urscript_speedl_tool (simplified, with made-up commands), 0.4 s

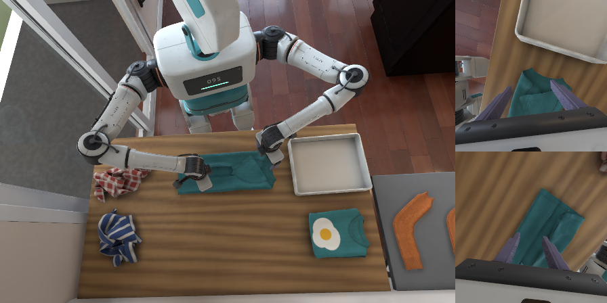R -167 1031 199, -1 100 2, -44 -2 90, 60. L 95 1033 301, -1 100 3, 48 3 -88, 104. Base. Camera 1899, -7 95 30, 100 7 0

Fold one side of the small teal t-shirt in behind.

right: speedl(in_tool([-0.090, 0.036, -0.004, 0.02, 0.04, -0.60]), a=5)
right: rq_move(156)
left: speedl(in_tool([-0.028, 0.053, 0.007, 0.01, 0.03, -0.57]), a=5)
left: rq_move(91)
set_base([0.000, 0.000, 0.000])
